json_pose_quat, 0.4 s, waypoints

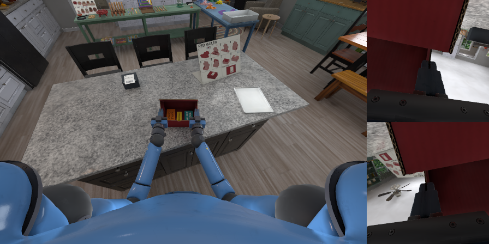R 620 -86 1138, 100 -3 -7, 4 100 2, 2. L 621 146 1138, 100 1 -8, -1 100 -2, 2. Base. Head 0 55. Camera 102 0 1758, 57 0 -82, 0 -100 0
{"right": {"position": [0.620, -0.086, 1.138], "rotation": [0.681, 0.019, 0.732, -0.005], "gripper": 0.002}, "left": {"position": [0.621, 0.146, 1.138], "rotation": [0.680, -0.012, 0.733, -0.004], "gripper": 0.002}, "base": [0.000, 0.000, 0.000], "head": [0.001, 0.961]}

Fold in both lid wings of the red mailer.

{"right": {"position": [0.619, -0.086, 1.138], "rotation": [0.682, 0.021, 0.731, -0.004], "gripper": 0.000}, "left": {"position": [0.621, 0.147, 1.138], "rotation": [0.681, -0.014, 0.733, -0.003], "gripper": 0.022}}
